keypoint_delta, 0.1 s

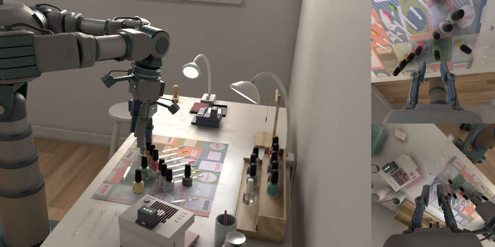R -103 434 945, -15 99 -8, -48 0 88, 18. L -102 561 1139, 0 100 0, -36 0 -93, 34. Base. Camera 684, 2 40 92, 100 -4 0

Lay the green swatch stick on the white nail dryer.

R515522543501500499501500499 L497476545498499499498499499 B500500500
